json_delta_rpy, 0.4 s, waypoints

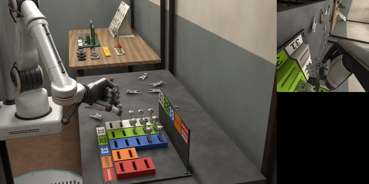R 449 -275 98, 86 -3 -51, 3 100 -1, 8, tips 25 44 154, 25 83 157, 9 64 89, -14 61 80, -31 59 72. Base. Camera 290 -1461 665, 17 91 -38, 98 -20 -2

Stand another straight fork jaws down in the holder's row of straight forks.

{"arm": {"position": {"x": 0.3, "y": -0.6, "z": -3.2}, "rotation": {"roll": 0.3, "pitch": 0.8, "yaw": 0.0}, "grip": 0.00, "thumb": {"thumb_x": 0.2, "thumb_y": 5.2, "thumb_z": -1.8}, "index": {"index_x": 1.2, "index_y": -4.2, "index_z": -1.2}, "middle": {"middle_x": 0.0, "middle_y": 0.0, "middle_z": -0.1}, "ring": {"ring_x": -0.1, "ring_y": -0.1, "ring_z": 0.2}, "little": {"little_x": 0.9, "little_y": -0.8, "little_z": -0.1}}, "base": {"forward": 0.0, "left": -0.1, "turn_left": 0.0}}
